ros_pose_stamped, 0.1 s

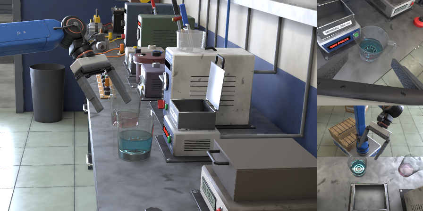R 717 -404 160, 2 -67 -75, -100 -3 0, 128. Camera -511 -1460 603, 78 56 -27, 59 -81 4
pose: {position: {x: 0.7169, y: -0.4038, z: 0.1601}, orientation: {x: 0.669, y: -0.652, z: 0.256, w: 0.248}}
gripper: {position: 0.1280}

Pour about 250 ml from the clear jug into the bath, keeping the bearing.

pose: {position: {x: 0.7177, y: -0.4187, z: 0.1440}, orientation: {x: 0.672, y: -0.649, z: 0.257, w: 0.247}}
